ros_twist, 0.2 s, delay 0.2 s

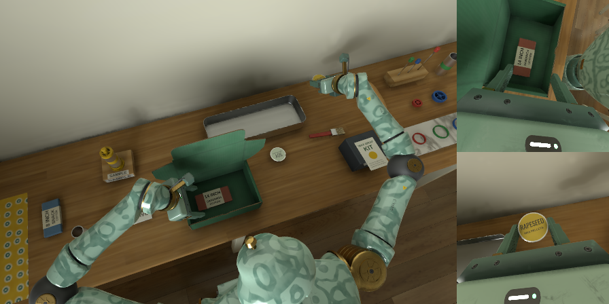R 766 -456 124, 72 0 -69, 2 -100 2, 58. L 454 126 128, 1 -53 -85, -100 0 -1, 78. Base. Camera 204 109 962, 41 -14 -90, -31 -95 0

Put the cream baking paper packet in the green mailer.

right_twist: {linear: {x: 0.000, y: 0.000, z: 0.000}, angular: {x: 0.00, y: 0.00, z: 0.00}}
right_gripper: {position: 0.056}
left_twist: {linear: {x: 0.014, y: 0.281, z: -0.001}, angular: {x: 0.20, y: 0.00, z: 0.02}}
left_gripper: {position: 0.078}
cmd_vel: {linear: {x: 0.000, y: 0.000}, angular: {z: 0.00}}
